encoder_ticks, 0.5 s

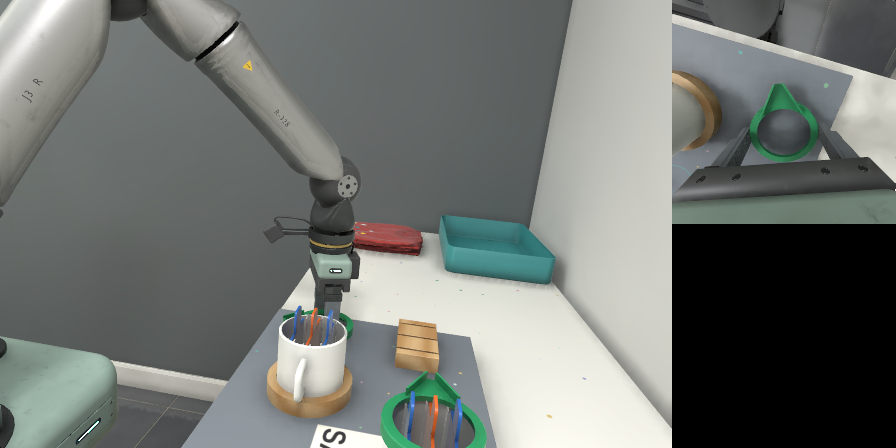R joints -52 27 -10 108 6 46 19, 389 338 874, 0 0 -100, -34 94 0, 90. Torso joints 448. Camera 495 -297 1200, -15 96 -25, 98 17 8
1458,2350,1937,3279,2119,2569,2263,90,448

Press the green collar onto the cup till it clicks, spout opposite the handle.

1420,2239,1867,3245,2109,2714,2524,80,448
